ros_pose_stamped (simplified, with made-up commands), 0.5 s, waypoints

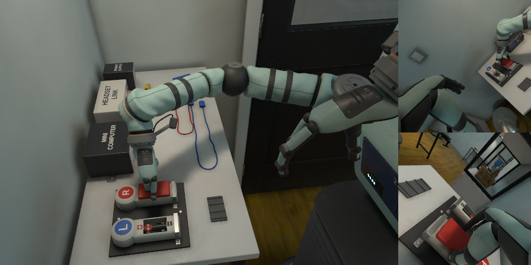R 647 -124 49, -1 0 -100, 3 100 0, 28, tips 12 10 105, 12 64 105, 6 38 52. L 402 100 345, 0 0 -100, -100 0 0, 81, tips 13 10 103, 18 -89 104, 3 -90 105. Base. Camera 590 343 628, -9 -75 -66, -99 14 -2
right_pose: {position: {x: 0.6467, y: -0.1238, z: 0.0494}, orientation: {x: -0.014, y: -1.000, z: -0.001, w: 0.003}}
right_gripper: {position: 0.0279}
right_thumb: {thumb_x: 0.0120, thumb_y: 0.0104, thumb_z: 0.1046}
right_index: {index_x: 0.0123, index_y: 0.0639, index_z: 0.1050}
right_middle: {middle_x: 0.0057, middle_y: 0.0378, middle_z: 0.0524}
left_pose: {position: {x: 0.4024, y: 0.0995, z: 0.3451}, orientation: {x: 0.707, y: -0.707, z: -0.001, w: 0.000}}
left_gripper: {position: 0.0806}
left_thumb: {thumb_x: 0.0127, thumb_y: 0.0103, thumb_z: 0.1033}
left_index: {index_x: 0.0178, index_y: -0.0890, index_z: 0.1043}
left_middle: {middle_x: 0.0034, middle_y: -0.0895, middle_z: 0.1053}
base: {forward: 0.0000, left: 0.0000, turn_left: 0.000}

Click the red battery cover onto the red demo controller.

right_pose: {position: {x: 0.6472, y: -0.1240, z: 0.0614}, orientation: {x: -0.011, y: -1.000, z: 0.000, w: 0.001}}
right_gripper: {position: 0.0357}
right_thumb: {thumb_x: 0.0121, thumb_y: 0.0043, thumb_z: 0.1046}
right_index: {index_x: 0.0122, index_y: 0.0699, index_z: 0.1051}
right_middle: {middle_x: 0.0057, middle_y: 0.0378, middle_z: 0.0523}
left_pose: {position: {x: 0.4029, y: 0.0988, z: 0.3451}, orientation: {x: 0.707, y: -0.707, z: 0.001, w: 0.002}}
base: {forward: 0.0000, left: -0.0001, turn_left: 0.000}
